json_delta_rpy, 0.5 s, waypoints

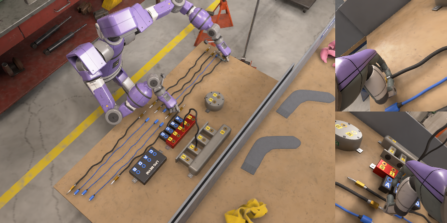R 469 -7 85, 0 1 -100, 100 0 0, 13, tips 17 27 106, 17 67 108, 6 43 74, -10 40 66. L 460 547 7, -1 0 -100, -100 0 1, 0, tips 18 -37 105, 19 -56 107, 7 -44 63, -10 -42 56. Base. Camera 1137 -788 1639, -36 41 -84, 77 63 -3

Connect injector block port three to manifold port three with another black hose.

{"right": {"position": {"x": -0.1, "y": 2.0, "z": 0.0}, "rotation": {"roll": -0.1, "pitch": 0.0, "yaw": 0.0}, "thumb": {"thumb_x": 0.0, "thumb_y": -0.1, "thumb_z": 0.0}, "index": {"index_x": -0.1, "index_y": -0.1, "index_z": 0.0}, "middle": {"middle_x": 0.5, "middle_y": 0.1, "middle_z": 0.7}, "ring": {"ring_x": 0.0, "ring_y": 0.0, "ring_z": 0.1}}, "left": {"position": {"x": 0.4, "y": 1.8, "z": -1.6}, "rotation": {"roll": -0.2, "pitch": 0.0, "yaw": -0.5}, "thumb": {"thumb_x": 4.1, "thumb_y": -25.9, "thumb_z": -18.4}, "index": {"index_x": 6.0, "index_y": 24.8, "index_z": -19.8}, "middle": {"middle_x": 0.0, "middle_y": 0.5, "middle_z": 0.6}, "ring": {"ring_x": 0.0, "ring_y": 1.0, "ring_z": 1.2}}, "base": {"forward": 0.0, "left": 57.7, "turn_left": 0.0}}
